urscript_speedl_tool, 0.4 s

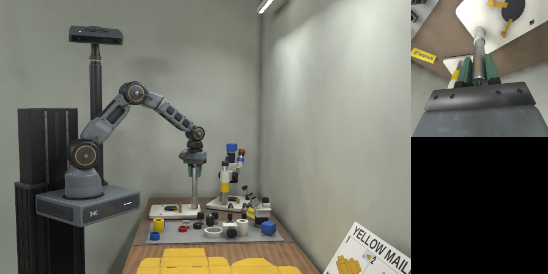R -47 318 1682, 0 100 0, -93 0 36, 25. Base. Camera 1306, 0 9 100, 100 -1 0

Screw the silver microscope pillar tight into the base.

speedl(in_tool([0.001, 0.001, 0.000, -0.01, -0.02, 0.75]), a=5)
rq_move(148)
set_base([0.000, 0.000, -0.003])
